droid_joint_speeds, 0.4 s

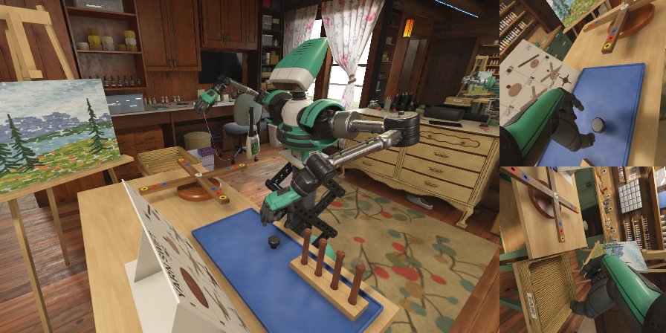R joints 87 103 -55 124 97 -63 -31, 439 -390 279, 37 -34 -86, 69 72 1, 53, tips 15 13 124, 21 80 126, 4 81 125, -12 81 122, -27 83 109. L joints 66 109 -70 106 120 -45 -40, 410 485 97, 3 0 -100, -89 45 -2, 32, tips 15 -14 124, 15 -79 125, 6 -44 75, -9 -40 66, -21 -39 60. Torso joints 232. Base. Camera 707 1015 536, -34 -86 -39, -93 37 1

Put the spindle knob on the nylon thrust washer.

[0.00, -0.01, 0.00, 0.00, -0.01, 0.00, 0.01, 0.45, 0.000, 0.000, 0.000, 0.000, 0.000, 0.000, 0.000, 0.000, 0.000, 0.000, 0.000, 0.000, 0.000, 0.000, 0.000, -0.01, -0.01, 0.00, -0.01, -0.02, 0.00, 0.04, 0.66, 0.000, 0.000, 0.000, 0.000, 0.000, 0.000, 0.000, 0.000, 0.000, 0.000, 0.000, 0.000, 0.000, 0.000, 0.000, 0.000, 0.000, 0.000, 0.000]
